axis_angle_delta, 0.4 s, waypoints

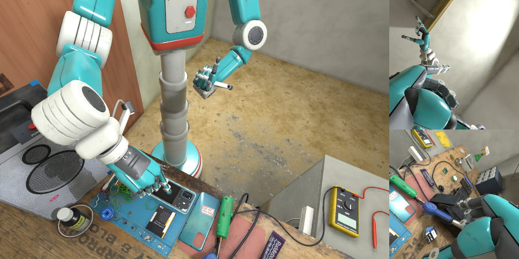R 465 -218 321, 0 0 -100, 78 63 0, 47, tips 10 -8 81, 10 69 82, 4 29 49, -6 27 44, -14 26 40. L 274 2 358, 11 11 99, -71 71 0, 50, tips 10 8 79, 15 -81 77, 4 -25 69, -7 -26 70, -16 -51 72. Camera 601 -220 651, -50 29 -81, 41 91 7

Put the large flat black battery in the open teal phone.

right position: 0.6 -0.3 -10.4; rotation: 0.15 0.15 0.98 1.0; thumb: 0.0 0.0 0.0; index: 0.0 0.0 0.0; middle: 0.0 0.0 0.0; ring: 0.0 0.0 0.0; little: 0.0 0.0 0.1
left position: 0.0 0.0 -9.5; rotation: 0.67 -0.74 -0.01 4.0; gripper: 4.9; thumb: 0.0 0.0 0.0; index: 0.0 -0.1 -0.1; middle: 0.0 0.0 0.0; ring: 0.0 0.1 -0.1; little: 0.0 0.0 0.0
